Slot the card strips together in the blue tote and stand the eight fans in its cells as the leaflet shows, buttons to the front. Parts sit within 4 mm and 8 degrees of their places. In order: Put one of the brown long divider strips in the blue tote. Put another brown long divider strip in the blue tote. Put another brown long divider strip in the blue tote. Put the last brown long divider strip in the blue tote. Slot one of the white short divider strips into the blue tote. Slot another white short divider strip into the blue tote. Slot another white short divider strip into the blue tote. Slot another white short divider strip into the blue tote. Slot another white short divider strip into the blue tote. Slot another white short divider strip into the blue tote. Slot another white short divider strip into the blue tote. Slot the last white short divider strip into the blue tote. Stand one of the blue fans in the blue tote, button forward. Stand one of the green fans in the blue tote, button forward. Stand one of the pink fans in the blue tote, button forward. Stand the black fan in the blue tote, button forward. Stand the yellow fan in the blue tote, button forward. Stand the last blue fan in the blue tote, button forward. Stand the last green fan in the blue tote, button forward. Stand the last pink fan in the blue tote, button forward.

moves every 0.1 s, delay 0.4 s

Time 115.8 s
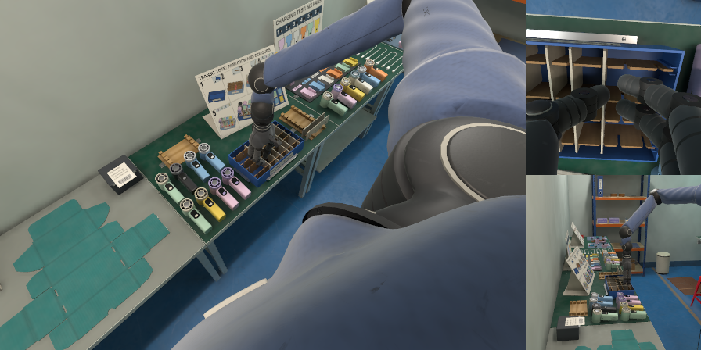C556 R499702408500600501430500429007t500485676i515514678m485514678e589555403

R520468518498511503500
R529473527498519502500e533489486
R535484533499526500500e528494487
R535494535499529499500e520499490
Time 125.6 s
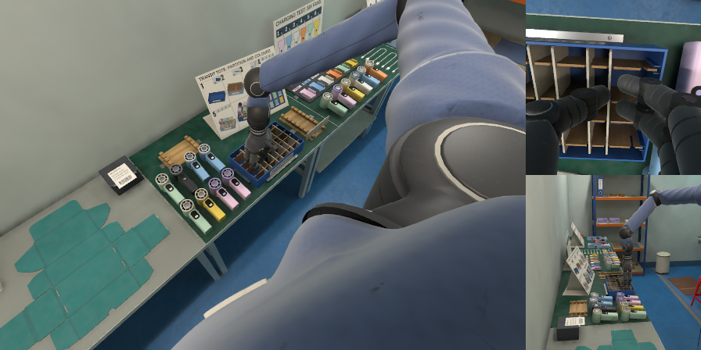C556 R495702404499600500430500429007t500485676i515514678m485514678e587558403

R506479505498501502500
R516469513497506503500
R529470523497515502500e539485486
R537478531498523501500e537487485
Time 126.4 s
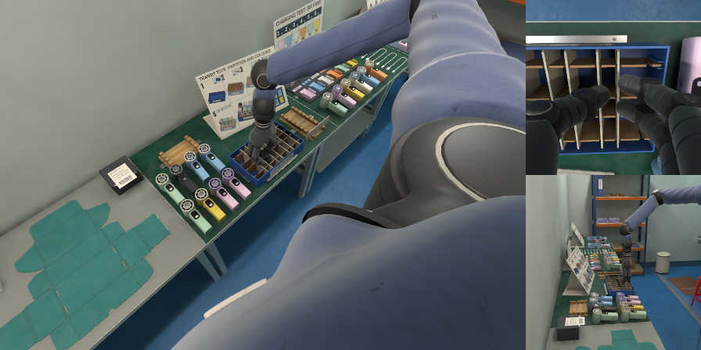C556 R500697408497600497423496436007t500485676i515514678m485514678e595556400

R541498534501531498500e516499491
R542498533501530498500e514498492
R542498534501530498500e512498493
R541498534501530498500
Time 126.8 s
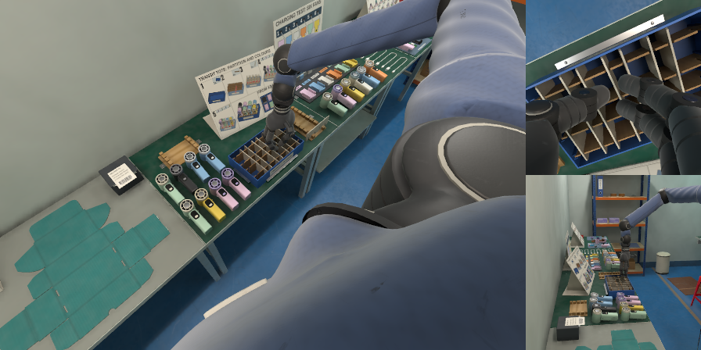C556 R517695423497600497404497474007t500485676i515514678m485514678e607555394

R541498534501531498500
R540501533500530497500
R538504532500528497500
R531511526501523498500
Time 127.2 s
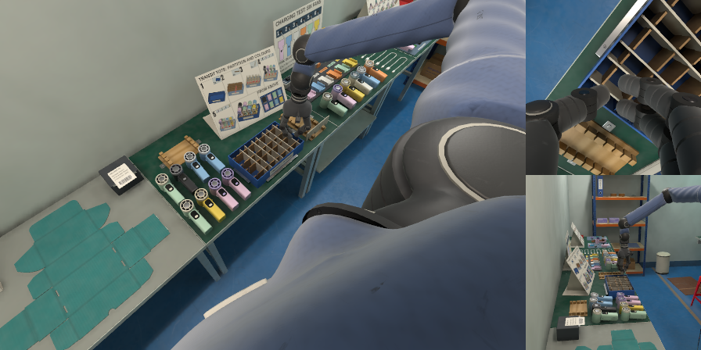C556 R534695438499600498402500518007t500485676i515514678m485514678e614553390

R522518518502517499500
R512517508501509499500
R504508502501503499500
hold
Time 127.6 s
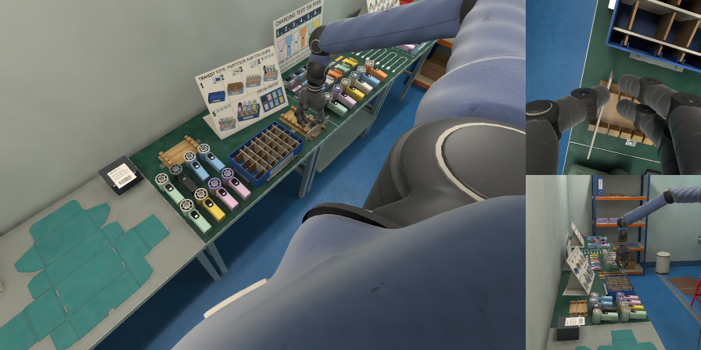C556 R551696452502600497418503558007t500485676i515514678m485514678e616554389

hold
hold
hold
R500505499499500499500
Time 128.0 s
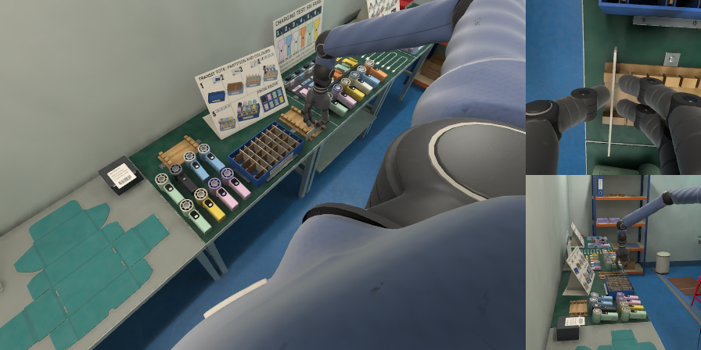C556 R557703457502600497429504570007t500485676i515514678m485514678e614557389

R499512499498500498500e482505510
R498513499498500498500
R499510500
R500508499
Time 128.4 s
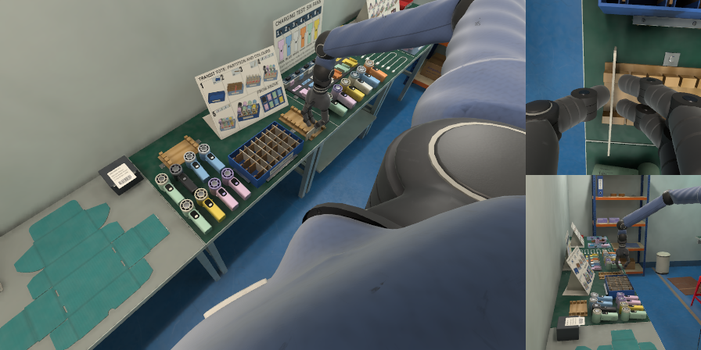C556 R557702458503600498429503570007t500485676i515514678m485514678e615557390

R500506499
R499503499
hold
hold
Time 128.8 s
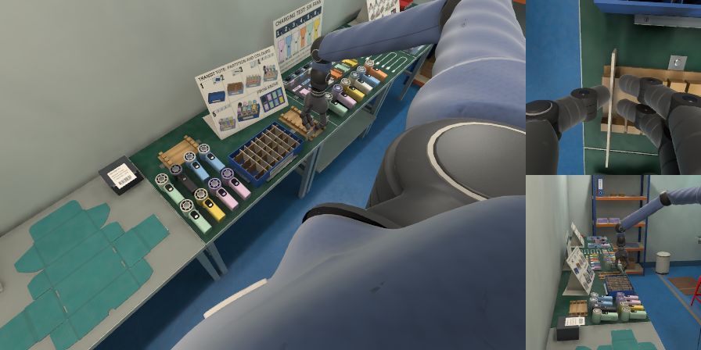C556 R557708457505600495429507570007t500485676i515514678m485514678e610559392

hold
hold
hold
R500497498
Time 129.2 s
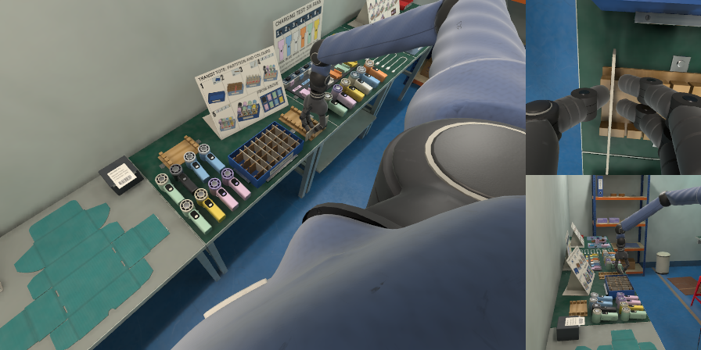C556 R557711458505600495429507570007t500485676i515514678m485514678e608560393

hold
R500498498
hold
hold
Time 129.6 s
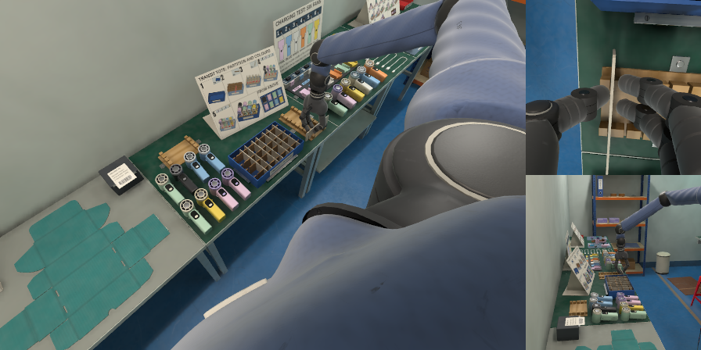C556 R557710458505600496429506570007t500485676i515514678m485514678e609560393

R501498498t500503500i500496500m500496500
Rt500504500i500495500m500495500
R501498497i500495500m500495500
Rt500504501i500495500m500495500
R501498498t500504498i500497498m500496498
R500496499t500512494i500491495m500491495
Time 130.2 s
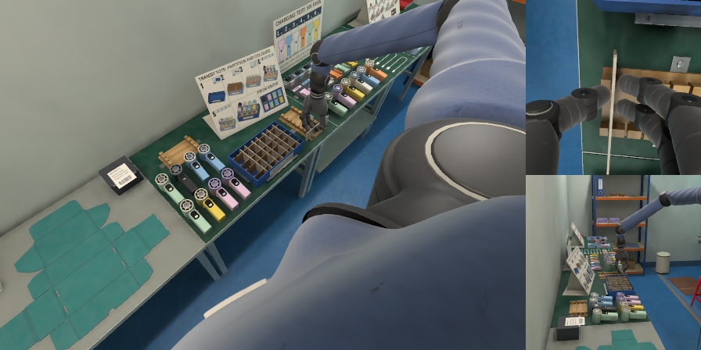C556 R557710458505600496429506570005t500486676i515513678m485513678e609560393

R500485499t500520489i500485492m500485492
R498470499t500521489i500484493m500483492
R492458494500496500500i500484493
R482454487500490500500
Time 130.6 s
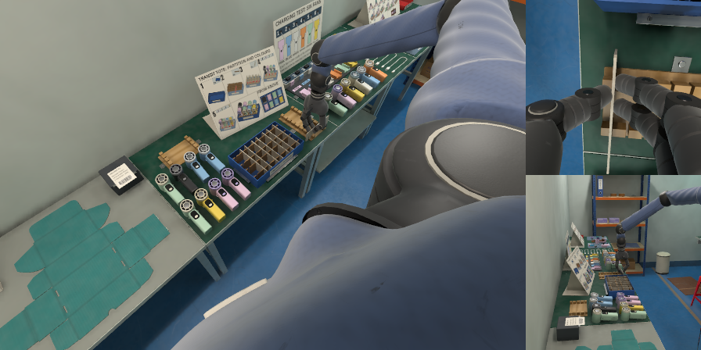C556 R557710457505600496429506570000t500488677i515510678m485510678e609560393

R471464476500482501500e503487499
R461478467500476501500
R457490462499472501500
R456497460499471501500
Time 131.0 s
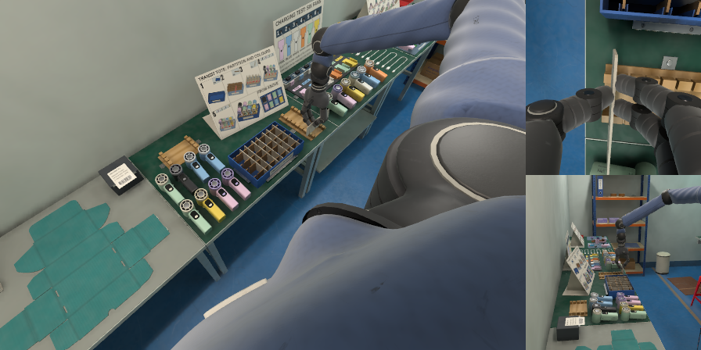C556 R555698456504600496426506567000t500490675i515509677m485509677e613556390

R456498460499471502500
R457498459500472502500e487501508
R458497459500472502500e483500510
R457497460499472502500e481499511
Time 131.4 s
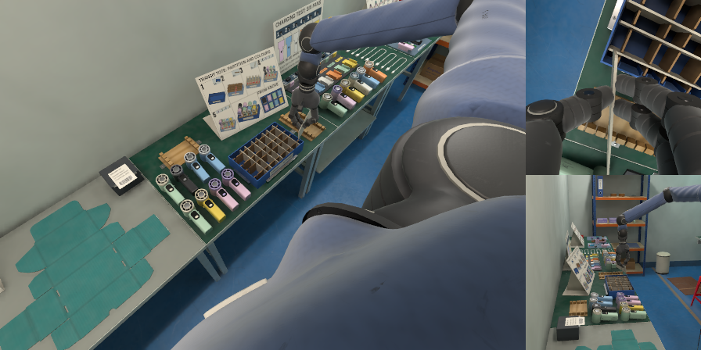C556 R540691443504600498408504538000t500490675i515509677m485509677e615553390

R457497460499472502500
R457498461499472502500
R457498460499471502500
R457498460500471502500e471503513
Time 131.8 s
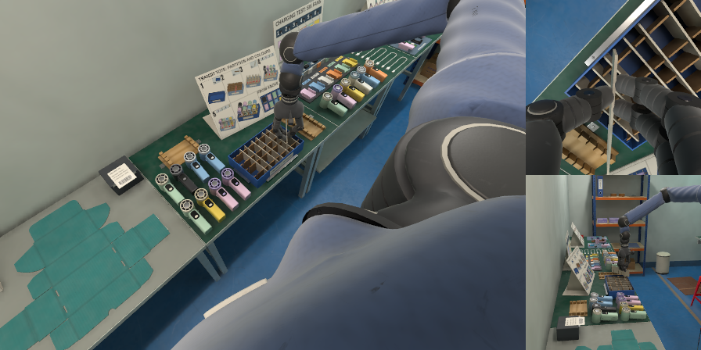C556 R522690427502600500400502497000t500490675i515509677m485509677e610552393

R459499461500473502500e470501513
R463500465500476502500
R472506474499482502500
R482512482499488501500
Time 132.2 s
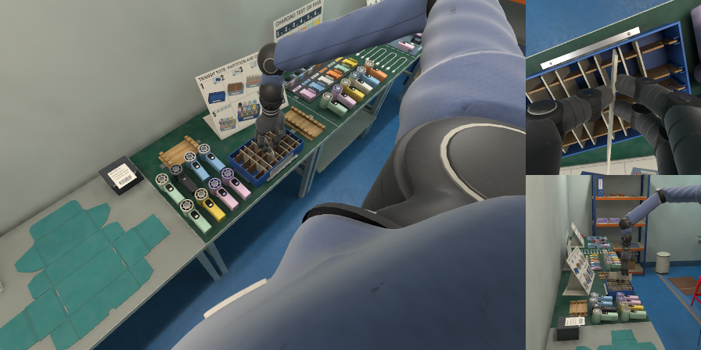C556 R504689411500600499410500457000t500490675i515509677m485509677e600553398

R492510491500494501500
hold
R501498499500500500500
hold
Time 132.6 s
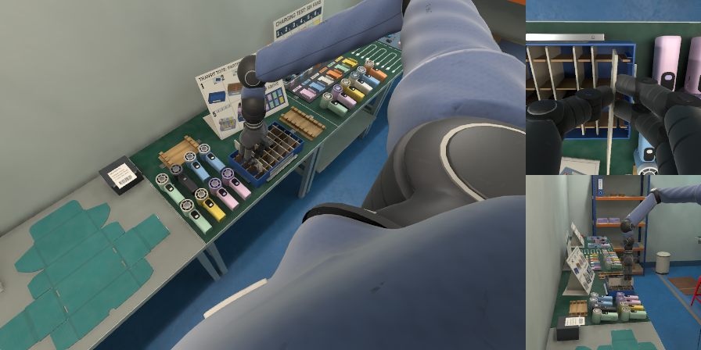C556 R490692399498600499427498431000t500490675i515509677m485509677e588555403

hold
R500501499498500501500
R501503499497499502500
R502506498
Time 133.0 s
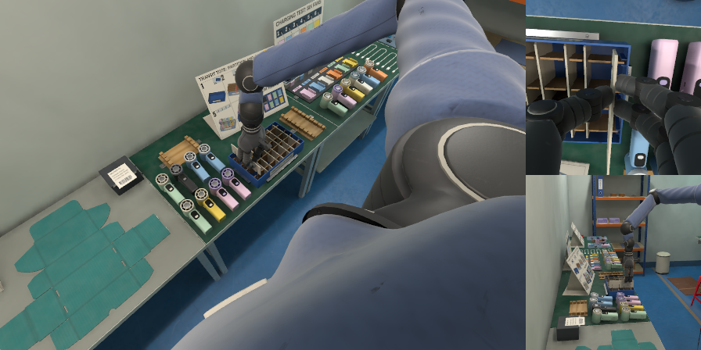C556 R489693397498600499430498429000t500490675i515509677m485509677e585556404

R501509498
R499512498
R499513499
R500514499e494506501
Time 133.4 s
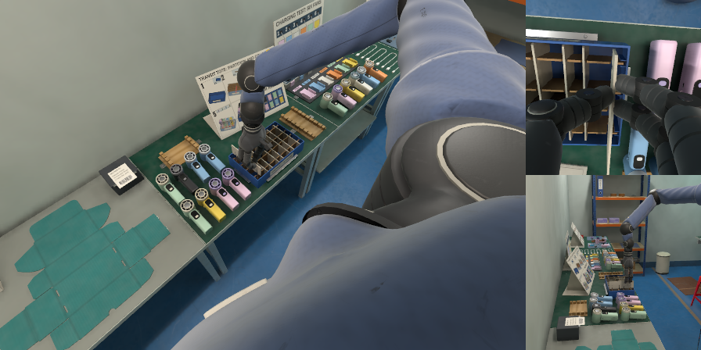C556 R490695397496600496430495428000t500490675i515509677m485509677e587557404

R500514498e495506501
R500512498e495505501
R500509498e497506500
R500504499
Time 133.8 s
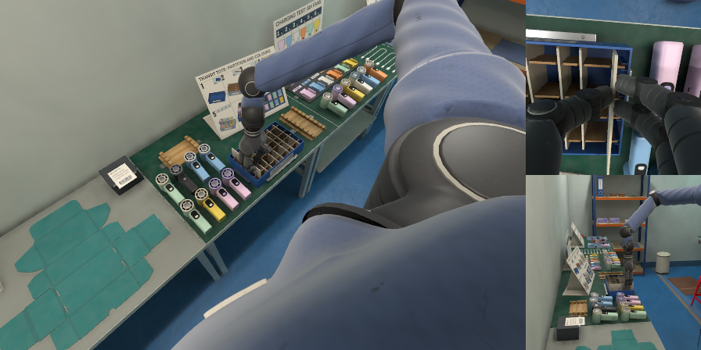C556 R489700397496600496431495428000t500490675i515509677m485509677e585559404

hold
hold
hold
Rt500510496i500492497m500492497
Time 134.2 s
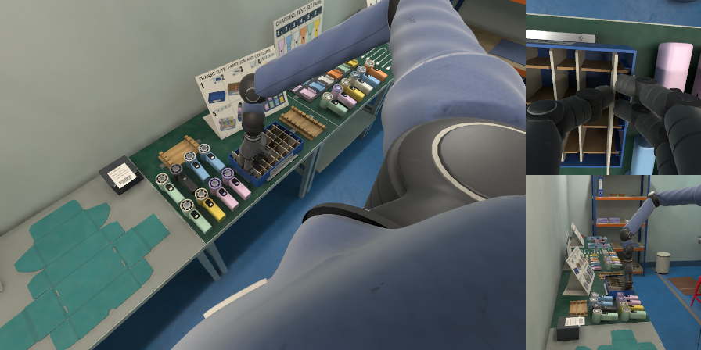C556 R489705397496600496431495428000t500490675i515509677m485509677e583561404

Rt500501500i500499500m500499500
Rt500498500i500501500m500501500
Rt500497500i500503500m500503500
Rt500498499
hold
Ri500501500m500502500
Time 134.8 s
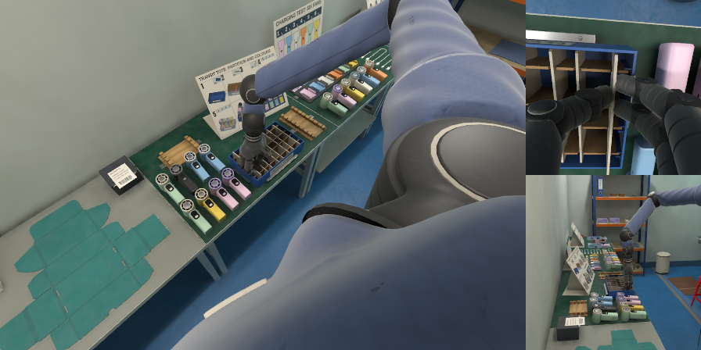C556 R489706397496600496431494428000t500489676i515510678m485510678e583561404

Rt500499501i500501500
R500495499501500499500i500502500
R501488500504501497500t500498501m500501500
R503485502504501496500
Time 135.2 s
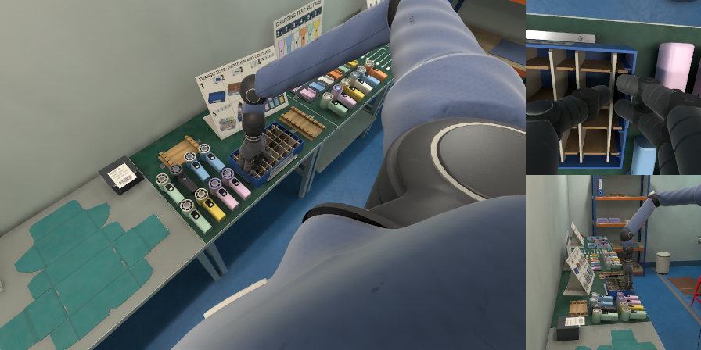C556 R489706397496600496431495428004t500486675i515512678m485512678e583561404

R505488504
R506499504
R504511502
R502515500
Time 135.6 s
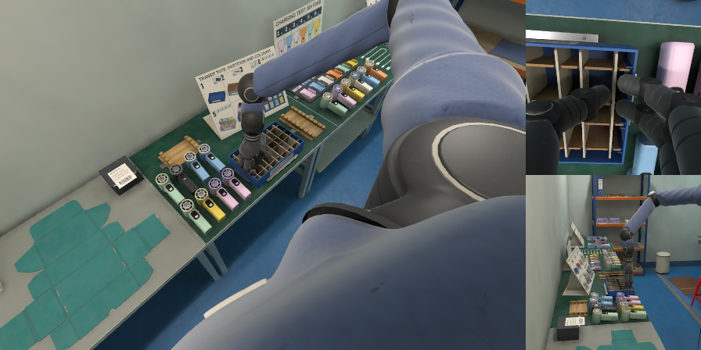C556 R490703398498600499430498429007t500485676i515514678m485514678e583560404

R500511499
R499504499
hold
hold
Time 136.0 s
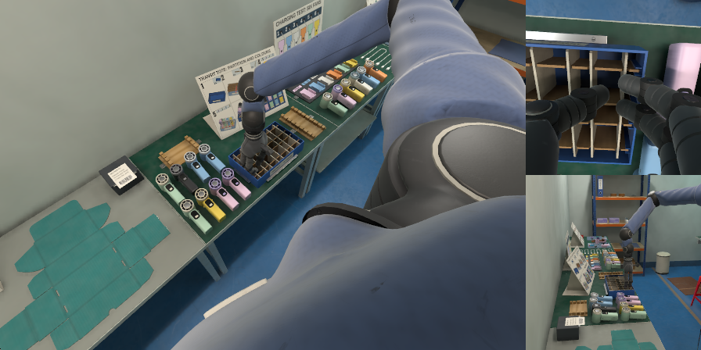C556 R492705400500600500430500429008t500484677i515515678m485514678e583560405

hold
R500497499501499500500t500499500i500501500m500502500
R495490501500495500500t500491500i500510500m500510500
R489481503499490500500t500482500i500518500m500518500
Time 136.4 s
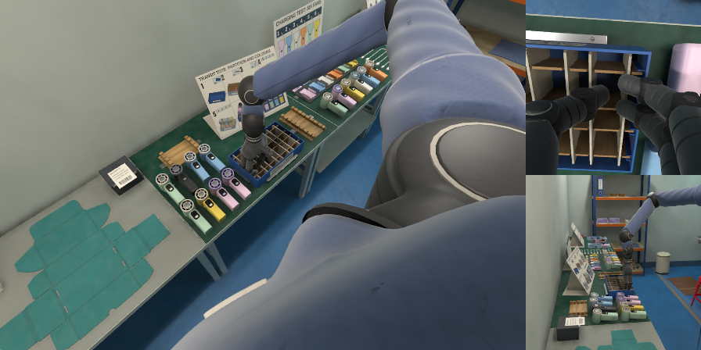C556 R492707400500600500430500429008t500484677i515514678m485514678e582562405

R479478507498483500500t500478500i500522500m500522500e484488506
R471479509498478500500e475488508
R465483512498475499500e467489510
R465486513498473499500e464491509
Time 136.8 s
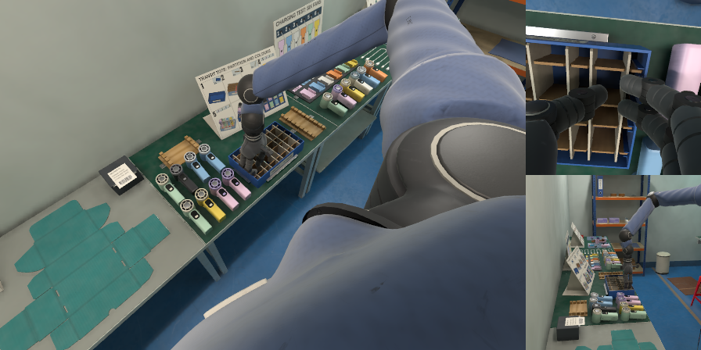C556 R490705400500600500433500425017t500479677i515519678m485519678e582561405

R465489513497472499500e462493508
R466490513497472500500
R467494512498472500500
R468493513498472500500
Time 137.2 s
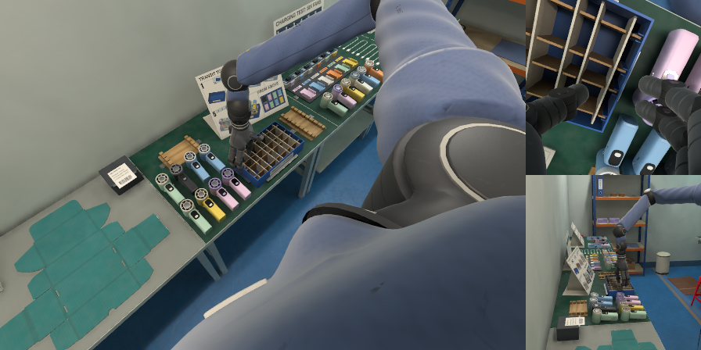C556 R478696405500600497461497408055t500460677i515538678m485538678e572555408

R467494513498472500500
R466496513498472500500e454494503
R465497514498472500500
R464498515498472500500
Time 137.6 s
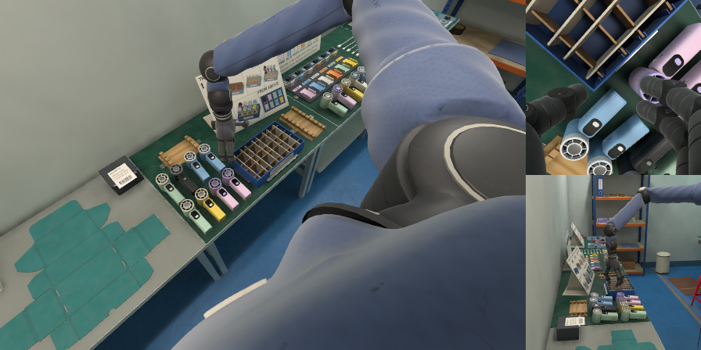C556 R465694410503600493501493400056t500460677i515538678m485538678e557553410

R465501515498474500500
R466503516498476500500
R470505516499480500500
R477506514500485500500
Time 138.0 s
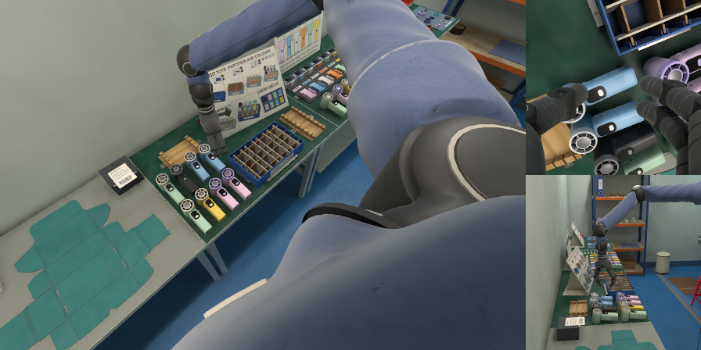C556 R451693417506599491540489409056t500460677i515538678m485538678e539550412

R487504507500492500500
R496501501
hold
R501498499501500500500
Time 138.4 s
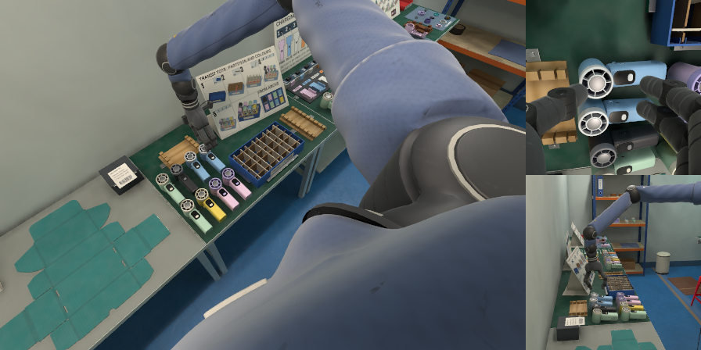C556 R438696424509599490567486427056t500460677i515538678m485538678e521550410

R500500499
R499511499
R499522499e489516497
R499526500e488517496
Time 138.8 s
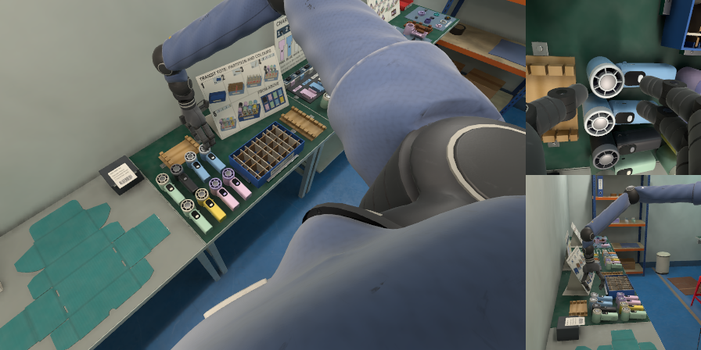C556 R436697425510599490571486430056t500460677i515538678m485538678e516551409

R498521501
R499514501
R499507500
R499502499
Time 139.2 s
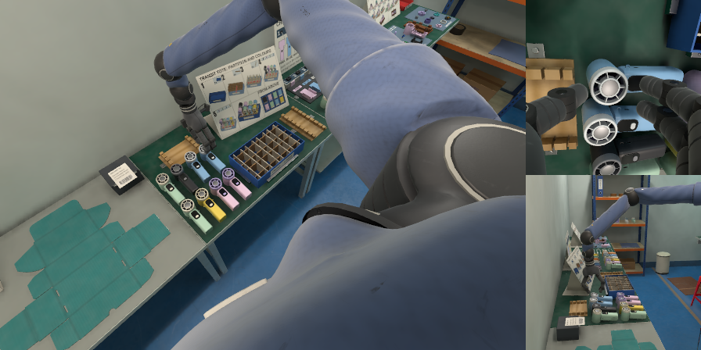C556 R436703425510599490571486431056t500460677i515538678m485538678e513554409

hold
hold
hold
Rt500508500i500492500m500492500
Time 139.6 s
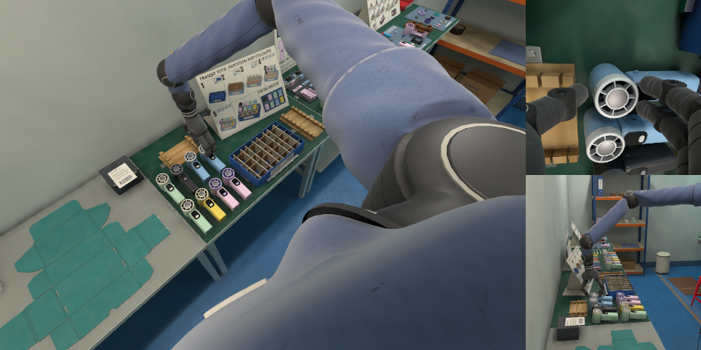C556 R435709426510599490571486431056t500460677i515538678m485538678e511558408

Rt500502500i500499500m500499500
Rt500510498i500493499m500493499
Rt500505500i500496500m500495500
Rm500496500
R500498499t500505499i500496499m500496499
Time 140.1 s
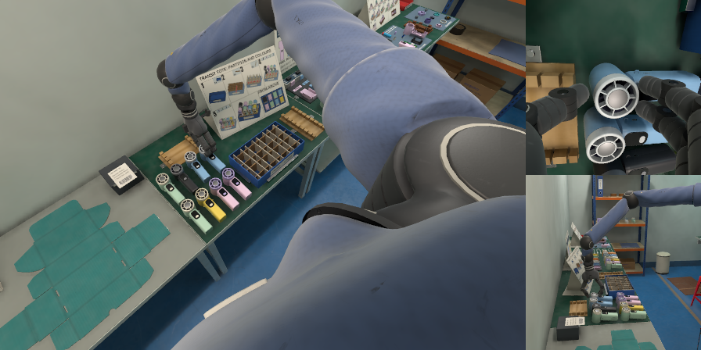C556 R435709426510599490571486431049t500463677i515535678m485535678e511559408

Rt500515495i500490497m500490497
Rt500523491i500483495m500483495
Rt500522492
Rt500523492i500482495m500482495
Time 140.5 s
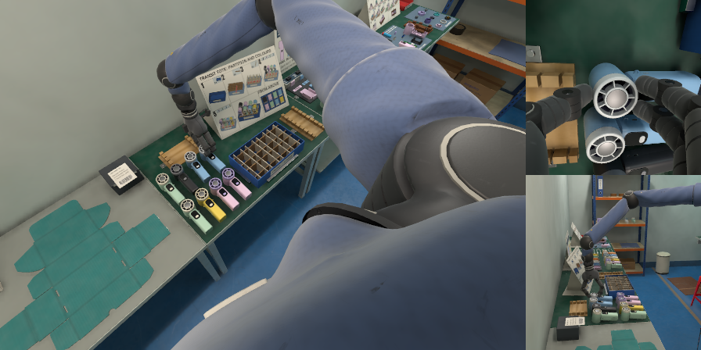C556 R435709426510599490571486431044t500467677i515533678m485533678e511558408

Rt500522493
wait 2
R502487497
R506475496
R511462497
R518456497501500501500
R526455499504501504500
